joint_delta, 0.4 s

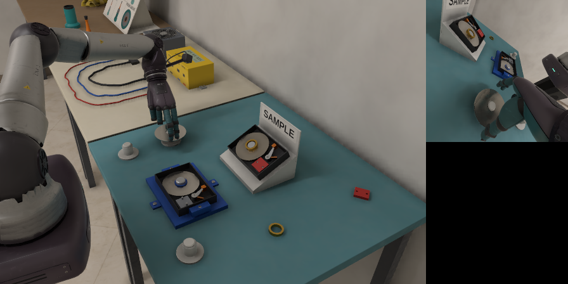R joints -79 78 -60 57 31 96 128, 426 376 55, 0 -5 -100, -9 -99 5, 96, tips 15 -13 123, 24 106 124, 6 106 125, -10 40 66, -22 39 59. Torso joints 675. Base. Camera 187 -552 668, 31 76 -58, 92 -38 -1

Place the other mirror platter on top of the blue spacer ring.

R502517510498505483505500t500500500i500500500m500500500r500499500l500500500 B500500500
